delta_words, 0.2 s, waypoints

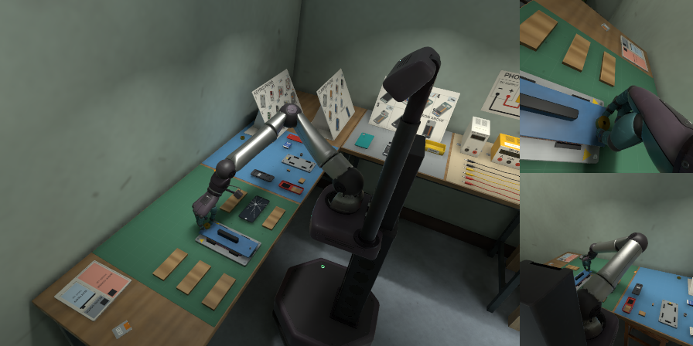R -156 966 890, 1 100 2, -72 2 -70, 9, tips 15 30 124, 16 64 125, 7 43 68, -10 40 60, -21 39 55. Base. Camera 1012, 3 62 79, 100 -5 0

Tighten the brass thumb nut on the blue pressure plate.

R up 1 near 1 tipnear 1 cw 19 close 9t502517495i502484495m500500497r500500499l500500499 B500500500
